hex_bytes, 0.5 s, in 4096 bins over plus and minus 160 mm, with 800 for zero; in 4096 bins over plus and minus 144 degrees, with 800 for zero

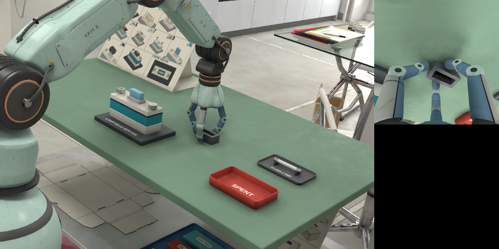R 113 632 1412, 1 100 0, 71 0 -70, 39, tips 0 -26 145, 25 12 146, -25 12 146. Base. Camera 629, 4 40 92, 99 -10 0

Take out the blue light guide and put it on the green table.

80180078D800800800AA58007F18097FA80D7FD80380C7FB800800800
